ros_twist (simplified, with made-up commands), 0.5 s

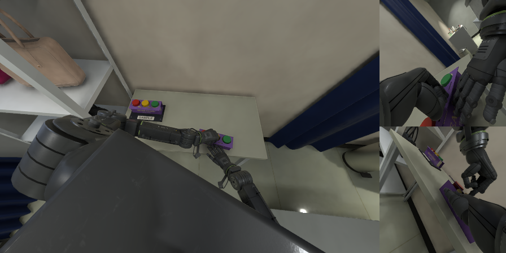R 343 7 768, 14 20 -97, 55 80 24, 25, tips 46 87 62, 22 121 81, 3 129 86, -14 124 79, -33 103 71. L 410 56 841, 27 -22 -94, -72 60 -35, 0, tips 18 -37 68, 14 -41 105, 5 -36 62, -9 -34 56, -19 -33 50. Base. Head 30 61. Camera 108 34 1489, 42 25 -87, 50 -86 0

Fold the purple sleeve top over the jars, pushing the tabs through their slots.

right_twist: {linear: {x: -0.002, y: -0.001, z: -0.013}, angular: {x: 0.00, y: 0.00, z: 0.00}}
right_gripper: {position: 0.025}
right_thumb: {thumb_x: 0.000, thumb_y: 0.000, thumb_z: 0.000}
right_index: {index_x: 0.000, index_y: 0.000, index_z: 0.000}
right_middle: {middle_x: 0.000, middle_y: 0.000, middle_z: 0.000}
right_ring: {ring_x: -0.002, ring_y: -0.004, ring_z: 0.004}
right_little: {little_x: 0.000, little_y: 0.000, little_z: 0.000}
left_twist: {linear: {x: -0.001, y: 0.000, z: -0.012}, angular: {x: 0.00, y: 0.00, z: 0.00}}
left_gripper: {position: 0.000}
left_thumb: {thumb_x: 0.000, thumb_y: 0.000, thumb_z: 0.000}
left_index: {index_x: 0.000, index_y: 0.002, index_z: -0.001}
left_middle: {middle_x: 0.000, middle_y: 0.000, middle_z: 0.000}
left_ring: {ring_x: 0.000, ring_y: 0.000, ring_z: 0.000}
left_little: {little_x: 0.000, little_y: 0.000, little_z: 0.000}
cmd_vel: {linear: {x: 0.000, y: 0.000}, angular: {z: 0.000}}
head: {pan: 0.00, tilt: 0.00}
